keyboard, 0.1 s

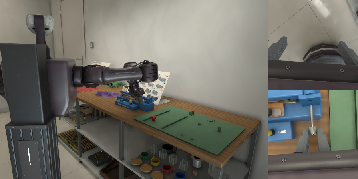R 53 388 1239, 34 88 34, 71 0 -70, 16. L -664 589 1373, 0 100 0, 100 0 6, 110. Base. Camera 1237, 0 23 97, 100 -2 0

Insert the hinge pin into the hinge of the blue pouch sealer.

R> d2 w2 x16
